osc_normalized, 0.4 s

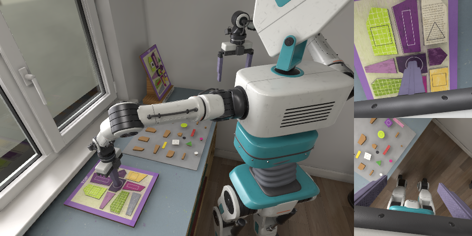R 371 41 1150, 0 0 -100, 0 -100 0, 128. L 159 668 794, 0 0 -100, 87 -49 0, 0. Base. Camera -491 485 1590, 80 -14 -59, -21 -98 -4

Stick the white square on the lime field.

[0.000, 0.000, 0.000, 0.000, 0.000, 0.000, -1.00, 0.165, -0.248, 0.135, -0.001, 0.002, 0.051, 0.32, 0.000, 0.000, 0.000]
